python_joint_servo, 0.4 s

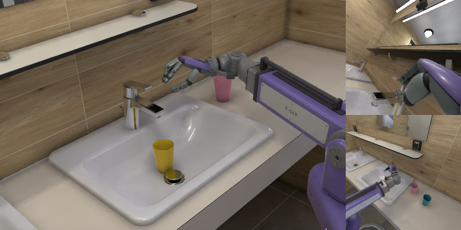R joints 60 95 29 89 -74 -72, 518 -366 1091, 76 32 -57, 61 -3 79, 21, tips 15 28 122, 21 64 123, 4 64 123, -12 65 120, -28 67 108. Torso joints 569. Camera 482 873 1662, 2 -87 -48, -100 0 -6
arm.servo_j([1.050, 1.662, 0.029, 1.562, -1.285, -1.260])
arm.gripper.move(0.021)
arm.move_thumb(0.015, 0.028, 0.122)
arm.move_index(0.021, 0.064, 0.123)
arm.move_middle(0.004, 0.064, 0.123)
arm.move_ring(-0.012, 0.065, 0.120)
arm.move_little(-0.028, 0.067, 0.108)
torso.move(0.569)

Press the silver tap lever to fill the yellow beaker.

arm.servo_j([0.999, 1.582, 0.036, 1.844, -1.254, -1.597])
arm.gripper.move(0.017)
arm.move_thumb(0.015, 0.031, 0.122)
arm.move_middle(0.004, 0.064, 0.122)
arm.move_little(-0.028, 0.066, 0.108)
